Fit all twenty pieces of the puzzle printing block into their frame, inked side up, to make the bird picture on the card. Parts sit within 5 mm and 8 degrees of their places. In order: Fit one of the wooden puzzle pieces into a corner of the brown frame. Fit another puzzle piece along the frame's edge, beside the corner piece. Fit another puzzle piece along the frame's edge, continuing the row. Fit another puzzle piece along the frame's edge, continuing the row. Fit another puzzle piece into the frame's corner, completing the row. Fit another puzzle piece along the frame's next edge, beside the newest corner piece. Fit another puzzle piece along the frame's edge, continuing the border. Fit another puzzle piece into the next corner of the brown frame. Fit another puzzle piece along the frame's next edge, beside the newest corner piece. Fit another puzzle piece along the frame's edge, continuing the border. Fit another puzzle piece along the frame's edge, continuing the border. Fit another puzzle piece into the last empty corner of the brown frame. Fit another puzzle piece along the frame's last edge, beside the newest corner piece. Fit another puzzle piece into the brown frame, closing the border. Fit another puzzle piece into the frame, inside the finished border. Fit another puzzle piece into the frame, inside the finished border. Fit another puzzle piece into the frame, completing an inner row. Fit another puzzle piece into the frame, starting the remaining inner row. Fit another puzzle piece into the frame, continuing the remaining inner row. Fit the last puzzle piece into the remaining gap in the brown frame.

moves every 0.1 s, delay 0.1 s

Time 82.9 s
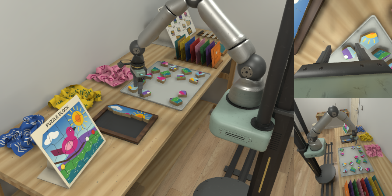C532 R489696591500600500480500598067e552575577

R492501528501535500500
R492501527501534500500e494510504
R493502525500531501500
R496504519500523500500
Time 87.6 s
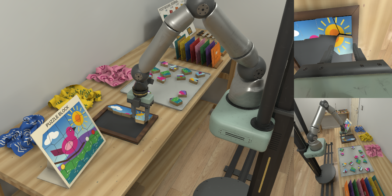C532 R494699528500600500590500456053e548568521

hold
hold
R500500500
R501502500
R501505500
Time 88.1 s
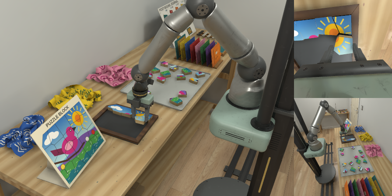C532 R494700528500600500590500456053e547568521

R500506500
R500506500
R500506500
R500505500
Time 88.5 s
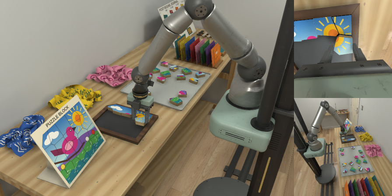C532 R495702528500600500590500456053e546570521

R500505500
R501505500
R502506501
R502505501
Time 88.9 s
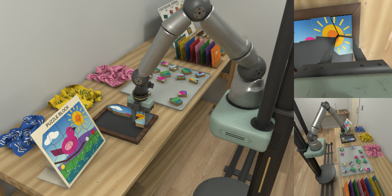C532 R495705528500600500590500456053e545571521

R501503500
hold
hold
R500501500500500500512
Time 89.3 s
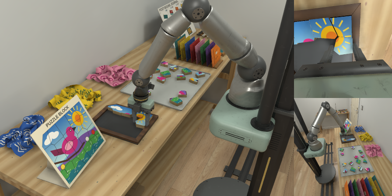C532 R495706528500600500590500456053e544571521

hold
hold
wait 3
R500496500
R501491500
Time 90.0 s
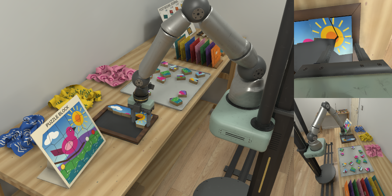C532 R495706528500600500590500456065e544571521

R502484502500499500500
R503480506
R509483519500497500500
R517489533500494500500
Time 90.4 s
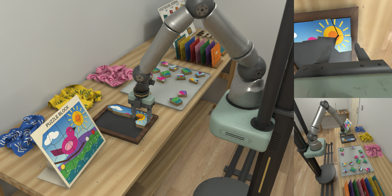C532 R496699530500600500590500457065e549566523

R524495545500492500500
R527498552500490500500
R528500555500490500500
R529500555500490500500
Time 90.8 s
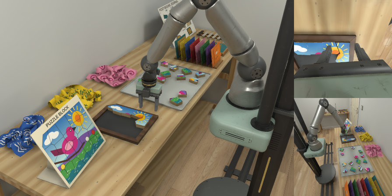C532 R507697551500600500595500470065e554561538

R529500555500490500500
R529500556500490499500
R529500556500490499500
R529500556500490500500
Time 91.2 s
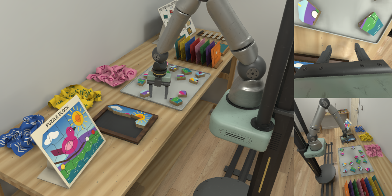C532 R519697576500600500599500485065e559560555

R529500555500490500500e518500538
R529500555501489500500
R529500556501489500500
R528500556500490500500
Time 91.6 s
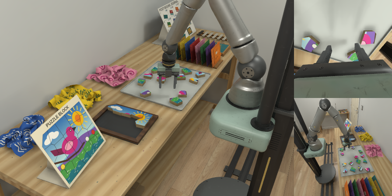C532 R532697600500600500600500501065e567560571

R529500556500490500500
R529500555500490500500
R528501553500491499500
R526503549501491500500
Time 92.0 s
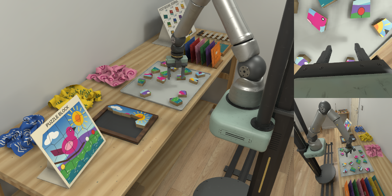C532 R545697625500600499599500516065e575564585

R519505537501493500500
R512505523500496500500
R504504511
R501503503
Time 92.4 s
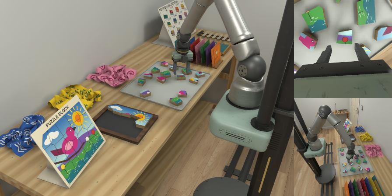C532 R552699640500600499597500525065e579568593

hold
hold
hold
R500505500
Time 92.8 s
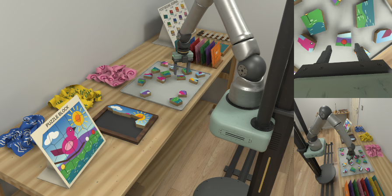C532 R552699640500600500597500525065e579568593

R501511500
R501513500
R500513499
R500510500
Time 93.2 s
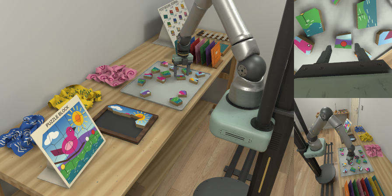C532 R552704640500600500597500525065e577571595

R500507500
hold
R500501500
hold
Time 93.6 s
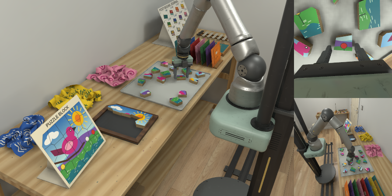C532 R552706640500600500597500525065e577572596

hold
R500500500501500500483
hold
hold
hold
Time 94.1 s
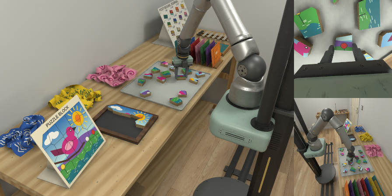C532 R552706640500600500597500525051e576572596

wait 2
R500496500
R500491499
R499484498
R497479494
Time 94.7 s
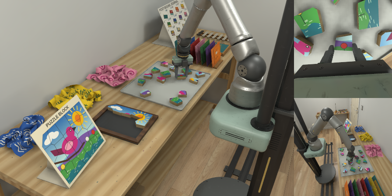C532 R552703640500600501597500525051e577569594

R490482481499503500500
R482488467499506500500
R476494455500507499500
R473498448500508499500
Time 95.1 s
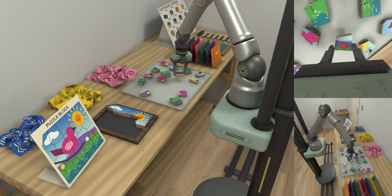C532 R546696629500600500598500519051e574563583

R471500445500509500500
R471501445500510500500
R471500444500510500500
R471500444499509500500
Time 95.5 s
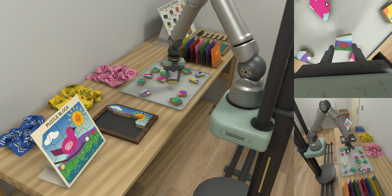C532 R534697604501600500600499505051e566560568

R472500445499509500500
R471500445500509500500
R471500444500509500500
R471500444500509501500e488501468
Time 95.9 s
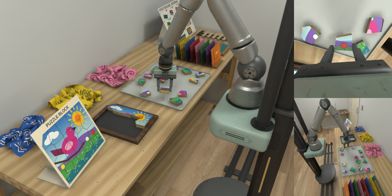C532 R521696579501600500600499491051e559560553

R471500445500509501500
R471500445500509500500
R471500444499509500500
R471500445499509500500
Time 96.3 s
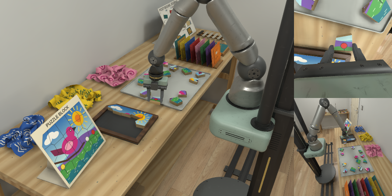C532 R509697554500600500597500477051e554561537

R471500445500509500500
R471500445500510500500
R472501446500509500500
R474503451500508501500
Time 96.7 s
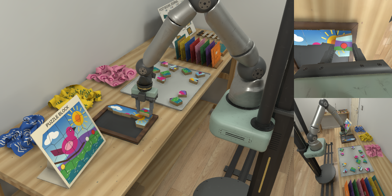C532 R496697530501600500593499463051e549566521

R481505463500506501500
R488507477500504500500
R494506490
R498504497
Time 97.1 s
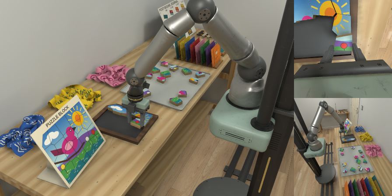C532 R489699515501600500590499456051e547571513

hold
hold
hold
R500501501
R500503501
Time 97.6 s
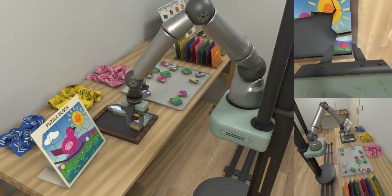C532 R489700515501600500590500456051e546571513

R501504501
R501505500
R500506500
R499506500
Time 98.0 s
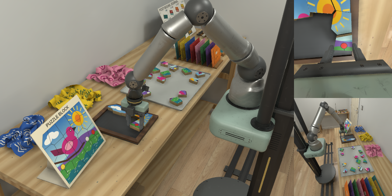C532 R489702515501600500590500456051e545573513

R500505500
R501505500
R501506500
R501505501
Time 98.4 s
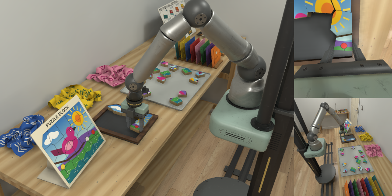C532 R489704516501600500590500456051e544574513

R502504501
hold
R500501500
hold
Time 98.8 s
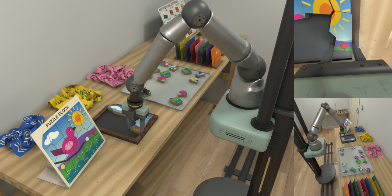C532 R490706516500600500590500456051e543574513

hold
R500500500500500500520
hold
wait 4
R500496500
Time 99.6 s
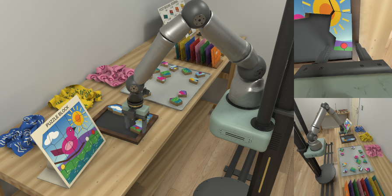C532 R490706516500600500590500456071e543574513

R500492500
R501485502
R503480506500501500500
R510483518500503500500
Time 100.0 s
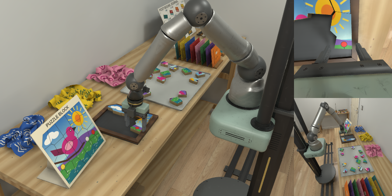C532 R490701516500600500590500455071e547570514

R517489532500505500500
R523495545500507500500
R528498552500508500500
R529500554500508500500
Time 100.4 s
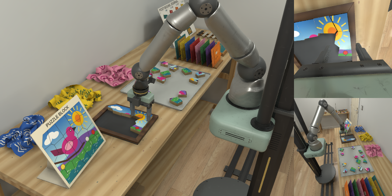C532 R498697532500600500585500448071e551564524

R529500555500508500500
R529500555500508500500
R529500555500508500500e508494535
R529500555500508499500
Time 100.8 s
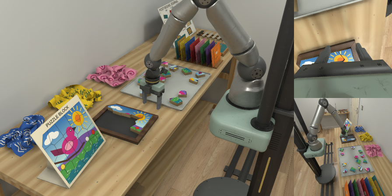C532 R511696557500600500578500438071e555561538

R529500555500509499500
R529500554500509500500
R529500555500508500500
R528500555500508500500
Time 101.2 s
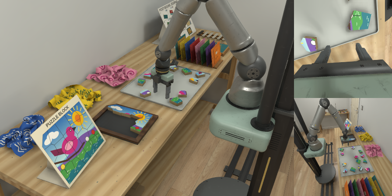C532 R523697581500600499569500428071e558560553

R528500554501508500500
R529500554501508500500
R529500555500508500500
R529500555500508500500
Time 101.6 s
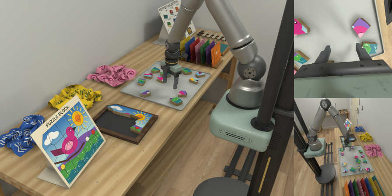C532 R536696606500600500560500420071e562562567

R529500554500508499500
R529500555500508499500
R528501555501508500500
R529500555501509500500
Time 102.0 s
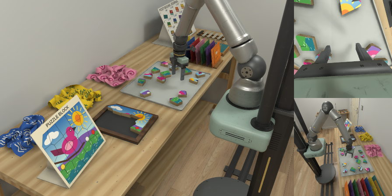C532 R549697631500600499549499413071e565567580

R529500554500509500500
R528501552500508500500
R526502549501507500500e512517529
R518504536501505500500
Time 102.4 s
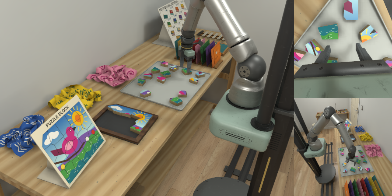C532 R561697654500600499538499407071e570574594

R512506522500503500500
R505505511
R501503504
R500501500
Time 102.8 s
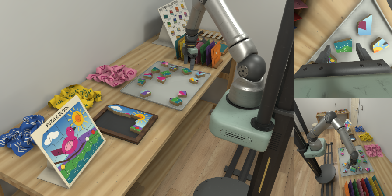C532 R565699663500600499534499406071e571578598

hold
hold
hold
R500505499
R500511498
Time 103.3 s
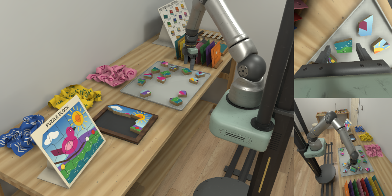C532 R565699663500600500534500406071e571578599

R500514499500501500500
R500513500
R500510500
R499507500
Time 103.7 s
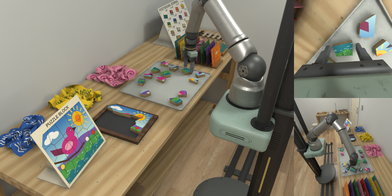C532 R566705663500600500533499406071e570581601

hold
hold
hold
R500500500500500500483
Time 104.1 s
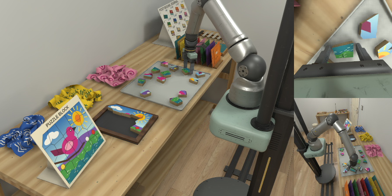C532 R565706663500600500533500406071e570581601

hold
hold
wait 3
R500496500
R500491499
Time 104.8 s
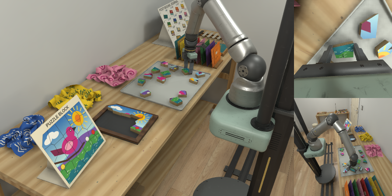C532 R565706663500600500533500406057e570581601

R499483498501498500500
R497479495500496500500
R491482482500488500500
R483488468500478500500
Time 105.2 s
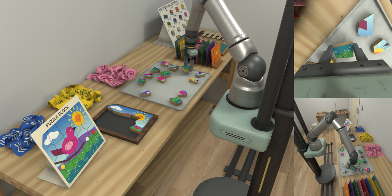C532 R564699661500600500538500408057e571575596

R476494456500470500500
R473499450499465500500
R471500447499463500500
R471500447500462500500
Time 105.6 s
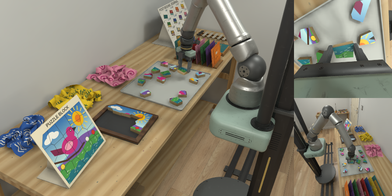C532 R554696641500600500577500436057e571566585

R472500447500462500500
R472500446499463500500
R471499446499463500500
R471500447500463500500
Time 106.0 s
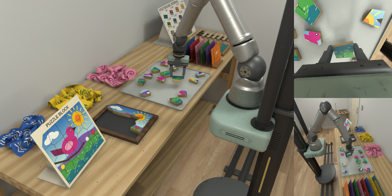C532 R541696617500600500599500489057e569561575

R471500447500463500500
R471500447499463500500
R471500447499463500500
R471500447500463500500
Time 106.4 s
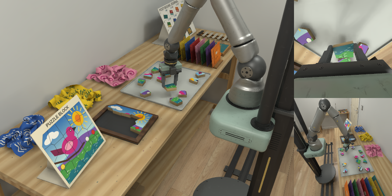C532 R529696593500600500589500545057e565559566

R471500446500463500500
R472500447500463500500
R472500448499463500500
R471500447499463500500
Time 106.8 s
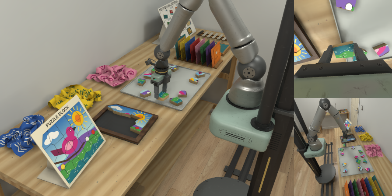C532 R516696569500600500550500587057e560560558

R471500447500463500500e486507488
R471500446500463501500
R471500447499463500500
R471500447499463500500
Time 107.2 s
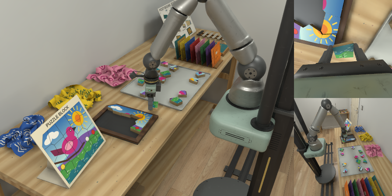C532 R503696545500600500494500600057e553564552

R471500447500463500500
R472500447500463501500
R472501448500464501500
R474503453500467500500
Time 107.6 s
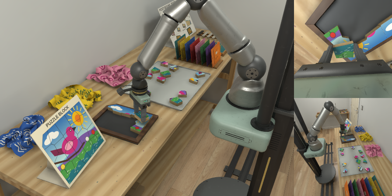C532 R491696521500600500440500580057e544571546

R481506465500475500500
R489507478499485500500
R495505489499493501500
R498504497
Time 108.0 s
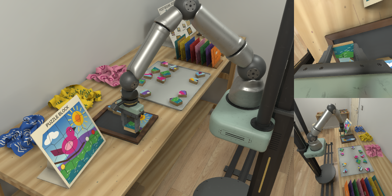C532 R484699507501600500417501556057e538577542

R500502501500500500500
hold
hold
hold
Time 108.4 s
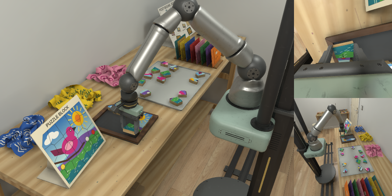C532 R484700507500600500417500556057e538577542

R500501500
R499503500
R499505500
R500505500
R500505500
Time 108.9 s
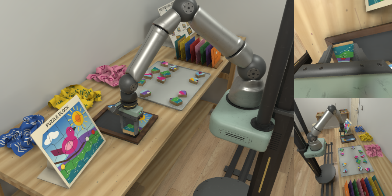C532 R483701507500600500417500556057e537578542

R500505500
R500506499
R501506499
R501505499
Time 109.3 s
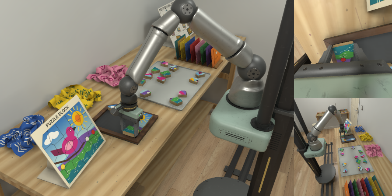C532 R483704507500600500417500556057e536580542

R501505499
R501505499
hold
hold
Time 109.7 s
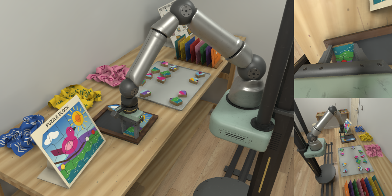C532 R484706507500600500417500556057e535581541

R500500500500500500514
hold
hold
hold
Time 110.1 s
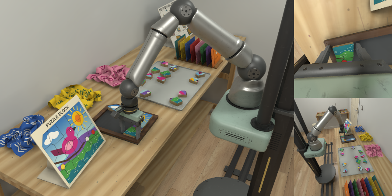C532 R484706507500600500417500556071e535581541

R500500500
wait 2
R500496500
R500492500
R502485502
R505481506500501500500
